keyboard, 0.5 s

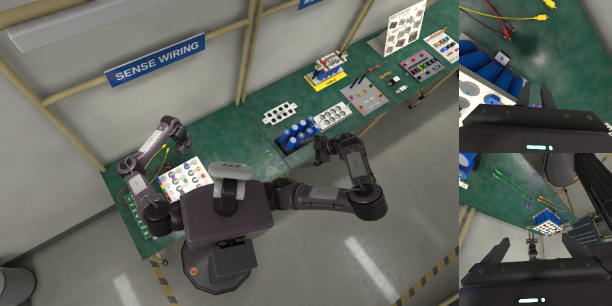R 410 1113 523, -66 74 9, -13 0 -99, 110. L -148 1404 666, 12 99 4, 33 -7 94, 21. Base. Camera 1560, 6 91 42, 100 -7 0

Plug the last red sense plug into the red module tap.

L> d4 f13 w10 k3 q4 j2
